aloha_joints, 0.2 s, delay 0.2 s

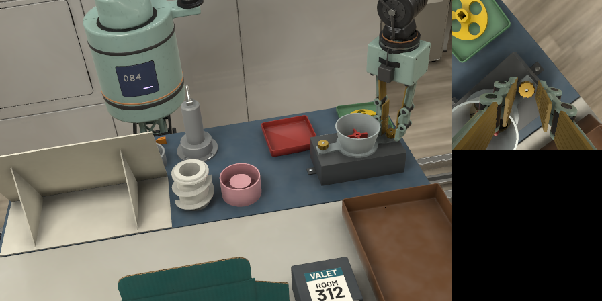R joints -45 53 81 0 46 -86, 677 650 104, 0 0 -100, 75 66 0, 33. Torso joints 156. Camera 1817 169 1037, -78 4 -63, 13 99 -10
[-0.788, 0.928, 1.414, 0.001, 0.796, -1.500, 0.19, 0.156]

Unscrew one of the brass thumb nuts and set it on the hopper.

[-0.789, 0.929, 1.414, -0.003, 0.795, -0.893, 0.18, 0.156]
